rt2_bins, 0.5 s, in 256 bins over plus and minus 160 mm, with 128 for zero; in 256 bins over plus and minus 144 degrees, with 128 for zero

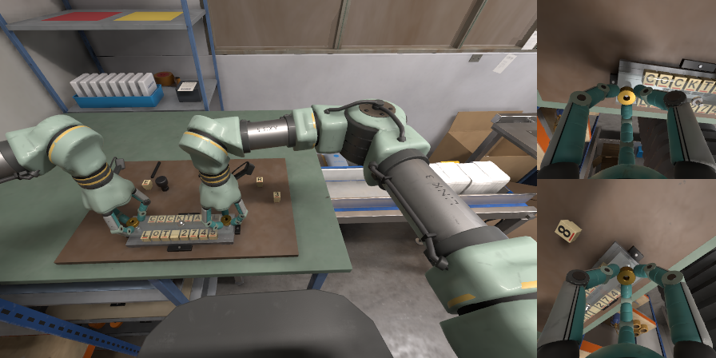R 424 86 969, 0 0 -100, -98 -22 0, 24, tips 0 -20 146, 16 11 146, -18 10 146. L 429 322 970, 0 0 -100, 59 -80 0, 24, tips 0 20 146, 17 -10 147, -17 -9 147. Base. Head -3 45. Camera 108 -2 1424, 70 -4 -71, -6 -100 0

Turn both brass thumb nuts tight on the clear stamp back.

0 127 128 128 128 128 78 239 128 128 128 128 128 128 128 128 128 128 128 128 128 128 77 239 128 128 128 128 128 128 128 128 128 128 128 128 128 128
